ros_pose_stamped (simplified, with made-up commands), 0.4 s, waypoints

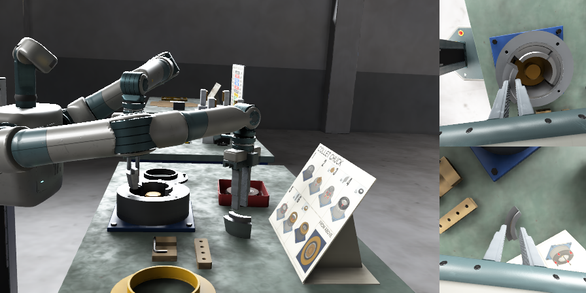R 751 -110 101, 0 0 -100, 54 84 0, 30. L 408 -19 169, 0 0 -100, 98 17 0, 14. Base. Camera 757 -1365 520, -6 98 -20, 100 7 5
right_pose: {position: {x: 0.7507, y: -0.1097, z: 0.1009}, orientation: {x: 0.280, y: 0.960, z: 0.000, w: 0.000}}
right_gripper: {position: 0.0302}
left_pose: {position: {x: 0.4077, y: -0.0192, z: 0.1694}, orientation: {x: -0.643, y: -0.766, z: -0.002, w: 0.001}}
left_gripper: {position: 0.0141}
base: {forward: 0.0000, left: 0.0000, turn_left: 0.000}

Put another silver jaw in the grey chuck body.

right_pose: {position: {x: 0.7497, y: -0.1094, z: 0.0888}, orientation: {x: 0.257, y: 0.966, z: 0.000, w: 0.000}}
left_pose: {position: {x: 0.4080, y: -0.0174, z: 0.1547}, orientation: {x: -0.646, y: -0.763, z: -0.002, w: 0.001}}
left_gripper: {position: 0.0001}
base: {forward: 0.0000, left: -0.0001, turn_left: 0.000}
